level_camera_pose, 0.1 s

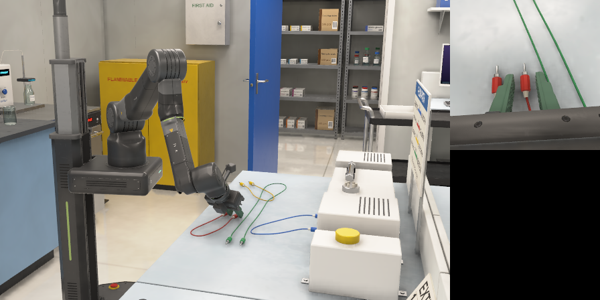R 37 578 1603, 37 71 60, 85 0 -53, 28. Base. Camera 598, 0 22 97, 100 -1 0
R509645651537571560585500447028 B500500500

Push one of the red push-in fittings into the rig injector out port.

R509646651538571560585500447028
